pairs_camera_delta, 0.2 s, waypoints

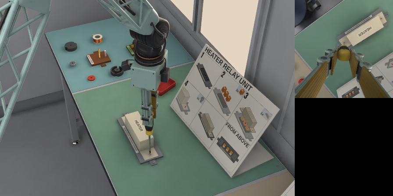R 7 59 1428, 0 75 66, 31 -63 71, 31. Base. Camera 1206, 0 -75 -67

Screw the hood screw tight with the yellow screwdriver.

position x=+0 y=+1 z=+1 rotation rx=+0.0 ry=-0.1 rz=+0.0 grip=-31 | base forward=+0 left=+0 turn_left=+0.0
